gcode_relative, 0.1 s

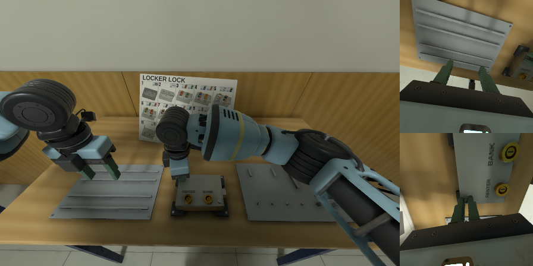R 454 59 49, 0 0 -100, -99 -16 0, 9. L 411 261 126, 0 0 -100, 0 -100 0, 60. Base. Head 0 40. Camera 209 0 442, 77 0 -64, 0 -100 0

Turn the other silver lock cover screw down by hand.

T1 G91 G1 X0.0 Y0.0 Z0.0 A0.0 B-0.2 C-0.1 S19.4
